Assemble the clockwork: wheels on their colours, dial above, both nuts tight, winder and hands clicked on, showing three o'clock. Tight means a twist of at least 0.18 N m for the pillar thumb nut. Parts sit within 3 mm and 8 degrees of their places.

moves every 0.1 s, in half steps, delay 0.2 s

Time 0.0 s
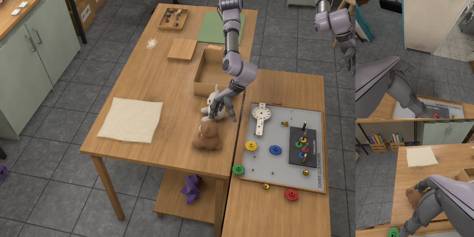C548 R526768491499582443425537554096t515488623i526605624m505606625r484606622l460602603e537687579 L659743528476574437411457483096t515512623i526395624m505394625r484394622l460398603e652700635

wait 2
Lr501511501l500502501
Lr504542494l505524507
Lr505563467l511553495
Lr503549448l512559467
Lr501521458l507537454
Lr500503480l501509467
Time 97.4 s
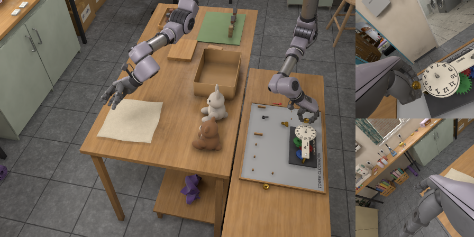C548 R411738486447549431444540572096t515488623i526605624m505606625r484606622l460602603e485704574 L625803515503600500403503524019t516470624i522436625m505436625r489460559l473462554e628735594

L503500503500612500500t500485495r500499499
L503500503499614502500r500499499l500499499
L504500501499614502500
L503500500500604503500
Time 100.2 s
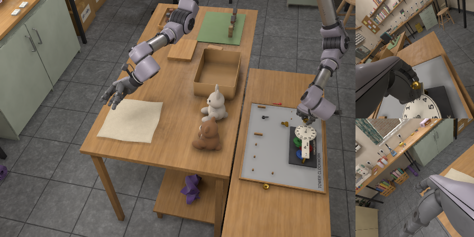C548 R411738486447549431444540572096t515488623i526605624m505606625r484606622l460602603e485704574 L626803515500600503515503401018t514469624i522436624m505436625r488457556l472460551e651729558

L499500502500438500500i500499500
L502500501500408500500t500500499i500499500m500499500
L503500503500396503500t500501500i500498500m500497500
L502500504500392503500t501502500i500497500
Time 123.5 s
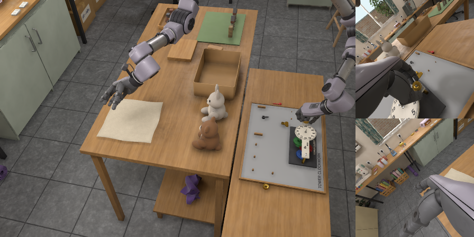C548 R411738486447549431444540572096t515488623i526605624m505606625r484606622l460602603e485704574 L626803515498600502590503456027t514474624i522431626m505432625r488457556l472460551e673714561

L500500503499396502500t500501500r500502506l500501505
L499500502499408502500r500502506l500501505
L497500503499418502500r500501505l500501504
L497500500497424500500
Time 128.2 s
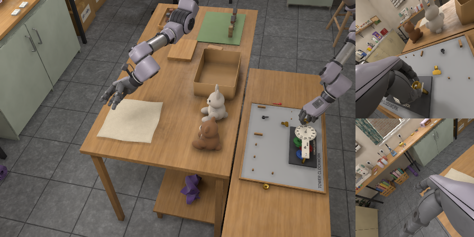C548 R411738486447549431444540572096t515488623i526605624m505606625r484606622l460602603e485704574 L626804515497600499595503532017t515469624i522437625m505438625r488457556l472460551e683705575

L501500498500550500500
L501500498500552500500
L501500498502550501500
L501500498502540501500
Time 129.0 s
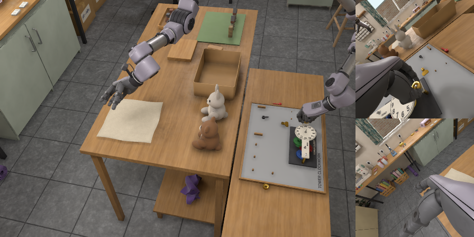C548 R411738486447549431444540572096t515488623i526605624m505606625r484606622l460602603e485704574 L626804515496600500597504477017t516469624i522437625m505438625r488457556l472460551e680708564

hold
L500500500501518498500
L500500500501536498500
L501500498500542500500
L501500498500542500500
L501500498500544500500
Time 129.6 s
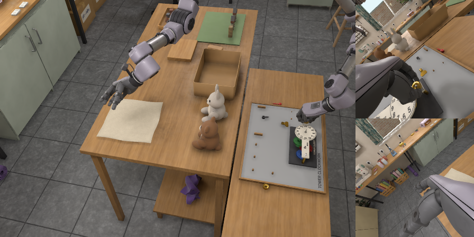C548 R411738486447549431444540572096t515488623i526605624m505606625r484606622l460602603e485704574 L626804515497600501592503462017t516469624i522437625m505438625r488457556l472460551e676712562

L503500500500542500500
L502500501500526500500t500466485m500515493r500500499
hold
hold
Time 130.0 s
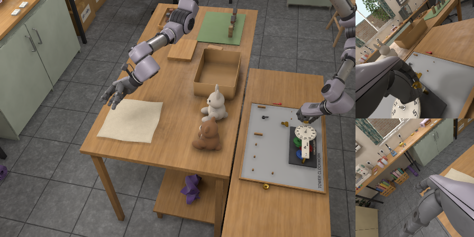C548 R411738486447549431444540572096t515488623i526605624m505606625r484606622l460602603e485704574 L626804515497600502579504438016t518469624i522437625m505438625r488457556l472460551e671716560

hold
Lt499467485m500517492
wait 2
L500500497500522500500
L500500497500544500500
L498500496500552500500t498467485i499518493
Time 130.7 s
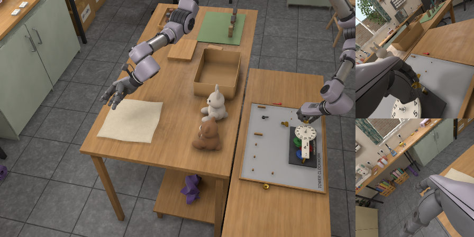C548 R411738486447549431444540572096t515488623i526605624m505606625r484606622l460602603e485704574 L626804515497600502576504436016t517469624i522438625m505437625r488457555l472460551e671716560

L498500499501548498500
L500500500501532498500
hold
hold
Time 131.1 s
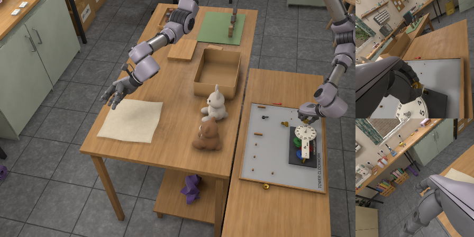C548 R411738486447549431444540572096t515488623i526605624m505606625r484606622l460602603e485704574 L626804515498600503551504414016t517469624i522437625m505438625r488457555l472460551e662723558

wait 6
Lt498483494i499510497m500508496
Lt501500500i500501500m500501500
Lt500501500i500499500m500499500
hold
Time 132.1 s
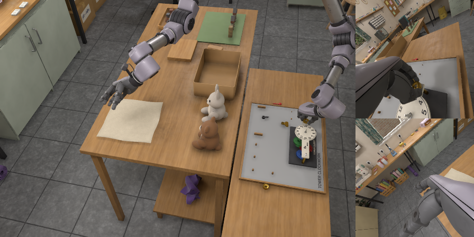C548 R411738486447549431444540572096t515488623i526605624m505606625r484606622l460602603e485704574 L626804515498600504547504412017t517469624i522437625m505438625r488457555l472460551e660724558

L503502500t499500500i500499500m500499500
Lt499500500
Lt499505500i500495500m500496500r500500501
Lt499507499i501494499m500494499r500502505l500501504
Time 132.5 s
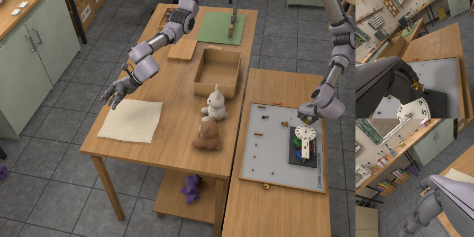C548 R411738486447549431444540572096t515488623i526605624m505606625r484606622l460602603e485704574 L626804515498600504547504412021t517471624i522434626m505435626r488457555l472460551e660724558

Lt499506500i500496500m500493499r500501505l501502505
Lt499503500i500499500m500497500r500501505l501502506
L500492500r500501505l500501504
L500476500t499500501m500501501r500501505l500500503
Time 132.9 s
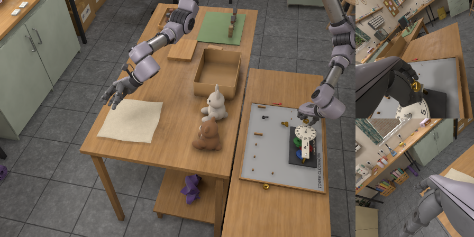C548 R411738486447549431444540572096t515488623i526605624m505606625r484606622l460602603e485704574 L626804515499600504546504412033t516477624i523429625m505428625r488458560l473462555e660724558

L500474500m500501500r500501504
L500486500t500499500
hold
hold
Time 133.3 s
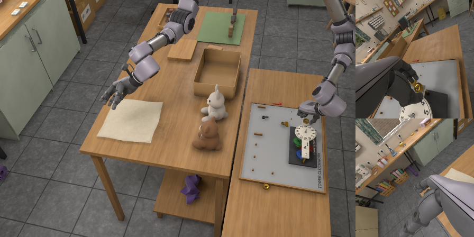C548 R411738486447549431444540572096t515488623i526605624m505606625r484606622l460602603e485704574 L626800515499600503546504412033t515478625i523429625m505429626r489460565l473462559e663722558

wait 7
L498500499
hold
hold
hold
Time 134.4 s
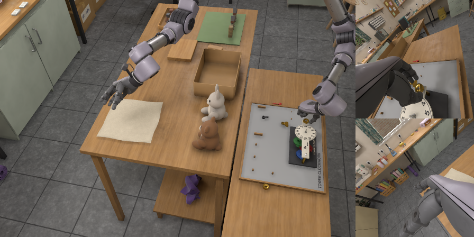C548 R411738486447549431444540572096t515488623i526605624m505606625r484606622l460602603e485704574 L626800515499600504546504412032t515477624i523429625m505429625r489460566l473462559e663722557

L495494496500486500500t500502500i500498500m500498500
L491488489500470500500
L486488483500456497500
L477490478500448497500
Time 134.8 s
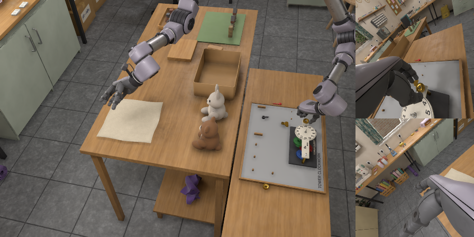C548 R411738486447549431444540572096t515488623i526605624m505606625r484606622l460602603e485704574 L625799514498600503556504417035t515478624i523428626m505428625r489460566l473462559e666720557

L474492478500442500500
L477494478500440500500
L477496478498440499500
L476498479498440499500
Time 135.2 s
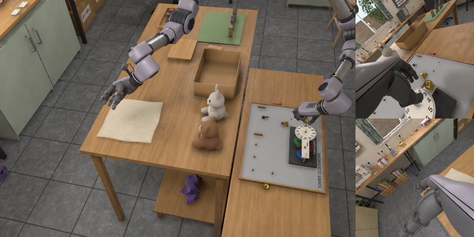C548 R411738486447549431444540572096t515488623i526605624m505606625r484606622l460602603e485704574 L621797509499600503581503441036t515479624i523428626m505427625r489460566l473462559e670716556

L479498482498440499500
L480498480498440499500
L480498480497442500500
L480500480497440500500
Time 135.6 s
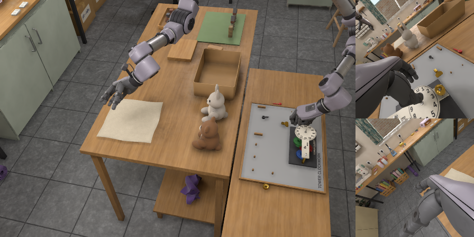C548 R411738486447549431444540572096t515488623i526605624m505606625r484606622l460602603e485704574 L616796505500600502598501483036t515479624i523428626m505427625r489460566l473462559e674713559

L482500484498442499500
L480500483498442499500
L480500483498440499500
L480502483498440499500
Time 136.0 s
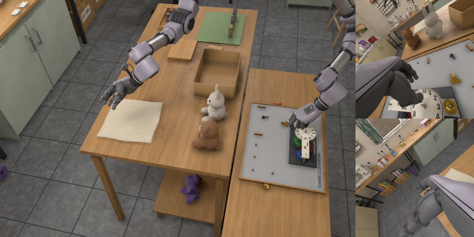C548 R411738486447549431444540572096t515488623i526605624m505606625r484606622l460602603e485704574 L612796501499600502597500526036t515479624i523428626m505427625r489460566l473462559e674714566

L480502483498440499500
L482502481498440499500
L482500481497442497500
L480502483497442497500
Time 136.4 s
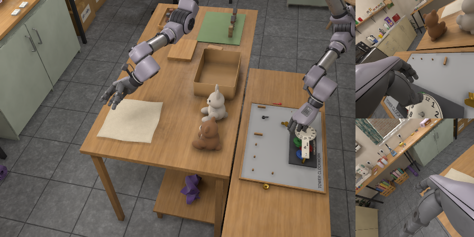C548 R411738486447549431444540572096t515488623i526605624m505606625r484606622l460602603e485704574 L608796497499600502576500565036t515479624i523428626m505427625r489460566l473462559e666721577

L480504483498440499500
L482504481498440499500
L482502481500440497500
L480504483500440497500
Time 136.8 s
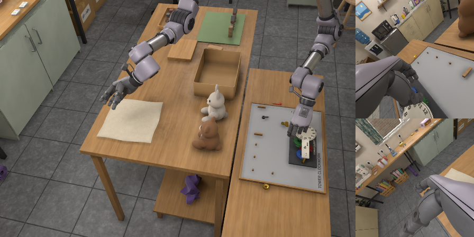C548 R411738486447549431444540572096t515488623i526605624m505606625r484606622l460602603e485704574 L604797492499600500536500593036t515479624i523428626m505427625r489460566l473462559e648731586

L480504483500440497500
L480504483500440497500
L480504480500442497500
L480504480498440499500
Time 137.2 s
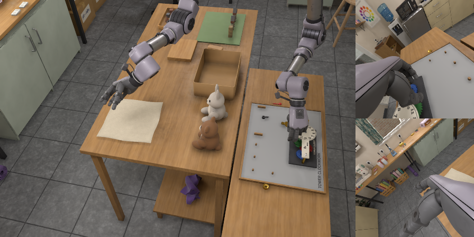C548 R411738486447549431444540572096t515488623i526605624m505606625r484606622l460602603e485704574 L600797489499600500497500600036t515479624i523428626m505427625r489460566l473462559e635735587

L479506479500440500500
L479508482501442498500
L479508479501440498500
L479508479500442500500
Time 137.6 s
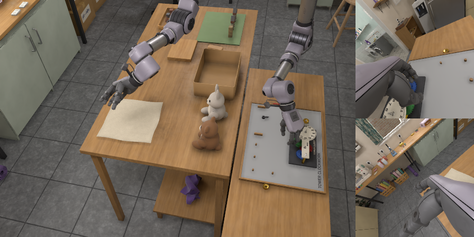C548 R411738486447549431444540572096t515488623i526605624m505606625r484606622l460602603e485704574 L596799484500600500450500587036t515479624i523428626m505427625r489460566l473462559e616738580

L479510479498444499500
L480514480498446499500
L482516484500456500500
L489516488501464498500
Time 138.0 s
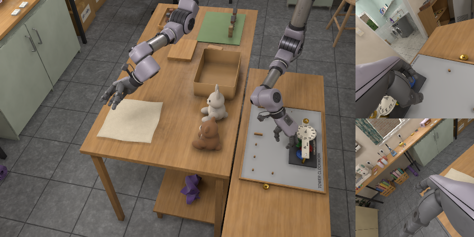C548 R411738486447549431444540572096t515488623i526605624m505606625r484606622l460602603e485704574 L592801480500600499421500562036t515479624i523428626m505427625r489460566l473462559e607738571

L494514492501472498500
L495512496500482500500
L500508500502490501500
hold
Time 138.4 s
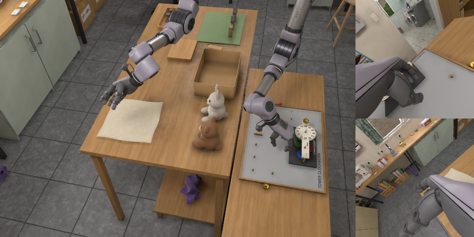C548 R411738486447549431444540572096t515488623i526605624m505606625r484606622l460602603e485704574 L589804478501600500408501540036t515479624i523428626m505427625r489460566l473462559e599736561

L501500498500500500500
hold
B501500500
B508501500
B522502500
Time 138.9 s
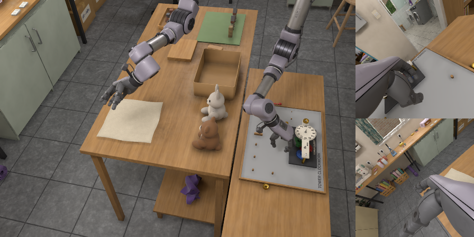C548 R411738486447549431444540572096t515488623i526605624m505606625r484606622l460602603e485704574 L589805478500600500407500538036t515479624i523428626m505427625r489460566l473462559e598735559

B537503499
B549504499
L497498497 B556505499
B558506499
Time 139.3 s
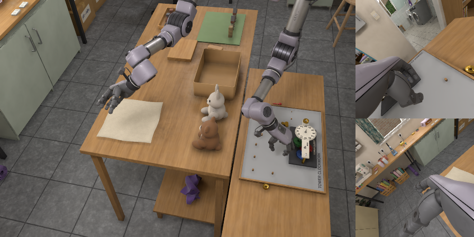C548 R408738479447549431444540572096t515488623i526605624m505606625r484606622l460602603e481704567 L586805471500600500408500538036t515479624i523428626m505427625r489460566l473462559e595736552

B555506499
B546505499
B534503500
B519501500
